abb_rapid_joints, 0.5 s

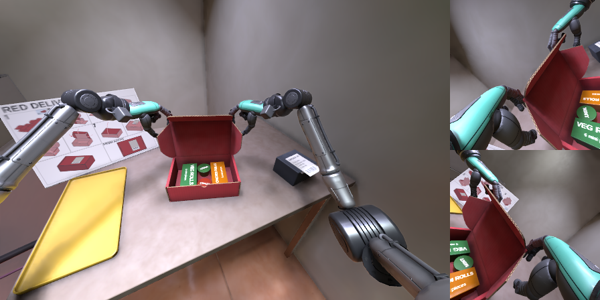R joints 56 25 -13 94 55 -74 -14, 651 -158 1022, 32 24 -92, 73 55 40, 44, tips 15 18 124, 23 76 125, 6 76 125, -10 40 66, -22 39 59. L joints 70 35 -39 87 70 -59 -10, 665 105 1021, 29 -27 -92, -68 62 -39, 45, tips 15 -17 125, 24 -76 125, 7 -77 126, -10 -40 66, -22 -39 59. Torso joints 207. Base. Head -10 26. Camera 166 -16 1272, 80 -16 -58, -17 -98 3
T_ROB_R: MoveAbsJ [55.6,25.1,-12.9,93.8,54.5,-73.9,-14.3], vmax, fine, tool0;
T_ROB_R: g_MoveTo 43.6;
T_ROB_R: Set_thumb [15.0,17.6,124.0];
T_ROB_R: Set_index [23.3,76.2,124.9];
T_ROB_R: Set_middle [6.5,76.0,124.8];
T_ROB_R: Set_ring [-9.6,40.0,65.5];
T_ROB_R: Set_little [-21.6,39.1,59.1];
T_ROB_L: MoveAbsJ [69.7,34.9,-38.7,86.8,70.2,-58.8,-9.9], vmax, fine, tool0;
T_ROB_L: g_MoveTo 44.7;
T_ROB_L: Set_thumb [14.8,-16.8,124.8];
T_ROB_L: Set_index [23.9,-76.4,125.1];
T_ROB_L: Set_middle [6.8,-76.6,125.8];
T_ROB_L: Set_ring [-9.8,-40.2,66.0];
T_ROB_L: Set_little [-21.6,-39.3,59.3];
Set_torso [207.0];
Set_base [0.0,0.0,0.0];
Set_head [-10.2,25.7];

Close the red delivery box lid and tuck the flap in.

T_ROB_R: MoveAbsJ [54.4,23.5,-15.5,98.7,47.8,-73.8,-6.4], vmax, fine, tool0;
T_ROB_R: g_MoveTo 43.2;
T_ROB_R: Set_thumb [15.1,17.6,124.0];
T_ROB_R: Set_middle [6.3,76.6,124.9];
T_ROB_R: Set_ring [-9.6,40.1,65.7];
T_ROB_R: Set_little [-21.5,39.1,59.1];
T_ROB_L: MoveAbsJ [69.3,34.2,-40.6,92.0,62.7,-59.1,0.4], vmax, fine, tool0;
T_ROB_L: Set_thumb [14.9,-16.9,124.8];
T_ROB_L: Set_index [23.9,-77.1,125.1];
T_ROB_L: Set_middle [6.7,-77.3,125.8];
T_ROB_L: Set_ring [-9.9,-40.3,65.8];
T_ROB_L: Set_little [-21.1,-39.0,59.3];
Set_base [0.1,-0.1,0.0];
Set_head [-10.0,25.8];
